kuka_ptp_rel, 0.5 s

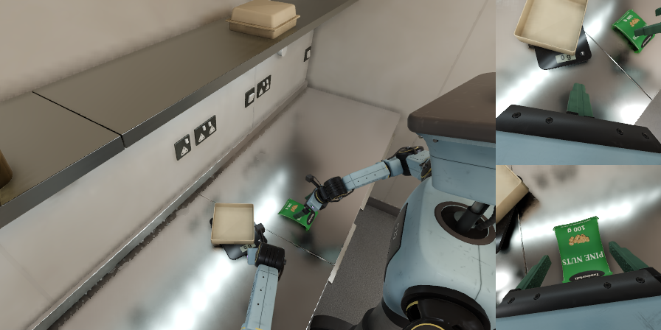R joints 9 61 -45 116 -159 59 60, 388 -332 970, 51 -4 -86, -8 -100 1, 110. L joints 51 29 -79 106 -134 58 17, 418 -5 1036, 28 -47 -84, -86 -51 0, 0. Torso joints 509. Camera 228 498 1917, 34 -66 -66, -88 -48 3

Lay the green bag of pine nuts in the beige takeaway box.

R: PTP_REL {A1 0.24, A2 -4.26, A3 -1.26, A4 -8.06, A5 -1.68, A6 -4.82, A7 -2.69}
L: GRIP(0.2)
